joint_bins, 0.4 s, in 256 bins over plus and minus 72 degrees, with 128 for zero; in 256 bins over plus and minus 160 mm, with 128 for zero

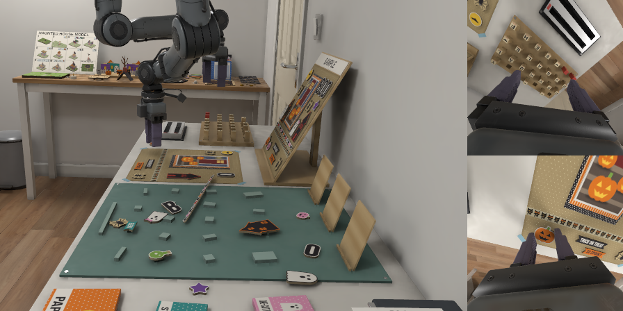R joints 12 -1 -81 72 -38 -72 -61, 144 117 840, 1 -1 -100, -3 -100 1, 38. L joints 0 0 2 101 0 -101 -2, 430 260 993, 0 0 -100, 0 100 0, 94. Torso joints 739. Base. Camera -387 -1173 1214, 52 81 -29, 85 -53 4

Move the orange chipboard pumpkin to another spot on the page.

132 120 120 113 131 138 121 85 128 128 128 128 128 128 128 255 128 128 128 128
